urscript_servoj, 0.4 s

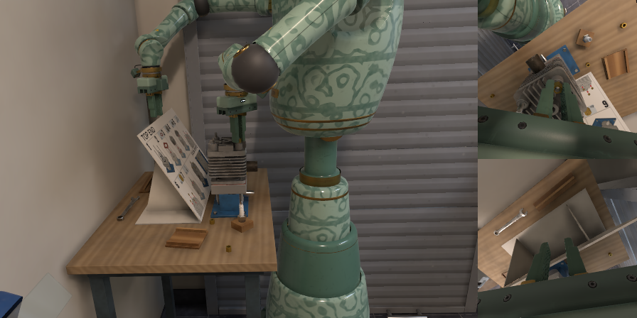R joints 98 40 -128 88 -101 67 -119, 477 -274 271, 0 0 -100, -58 -82 0, 24. L joints 56 15 -93 115 92 -115 77, 255 7 230, 0 0 -100, 87 50 0, 12. Torso joints 536. Base. Camera 461 979 485, -20 -93 -31, -97 22 -4
servoj([1.7154, 0.6945, -2.2265, 1.5397, -1.7608, 1.1779, -2.0731]) # right
rq_move(200) # right
servoj([0.9692, 0.2659, -1.6148, 2.0053, 1.6006, -2.0037, 1.3495]) # left
rq_move(226) # left
set_torso([0.536])
set_base([0.000, 0.000, 0.0000])

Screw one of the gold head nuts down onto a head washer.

servoj([1.7153, 0.6937, -2.2262, 1.5381, -1.7599, 1.1787, -2.0745]) # right
servoj([0.9589, 0.2691, -1.6021, 2.0024, 1.6020, -2.0119, 0.6184]) # left
rq_move(233) # left
set_base([0.000, 0.000, 0.0001])
